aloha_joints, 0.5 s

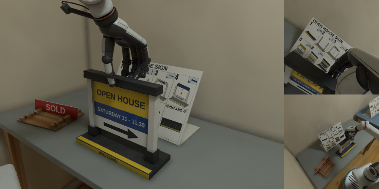R joints -1 -19 117 -1 56 -38, 511 70 272, -2 1 -100, 95 30 -1, 38, tips 22 34 177, 30 93 178, 6 94 177, -17 95 171, -39 109 155. Torso joints 353. Base. Camera 161 -524 467, 56 76 -34, 81 -59 2
[-0.017, -0.330, 2.034, -0.013, 0.983, -0.658, 0.28, 0.022, 0.034, 0.177, 0.030, 0.093, 0.178, 0.006, 0.094, 0.177, -0.017, 0.095, 0.171, -0.039, 0.109, 0.155, 0.353, 0.000, 0.000, 0.000]

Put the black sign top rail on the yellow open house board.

[-0.014, -0.337, 1.930, -0.072, 1.113, -0.668, 0.49, 0.022, 0.023, 0.177, 0.030, 0.110, 0.178, 0.006, 0.110, 0.178, -0.018, 0.110, 0.172, -0.039, 0.120, 0.155, 0.353, 0.000, 0.000, 0.000]
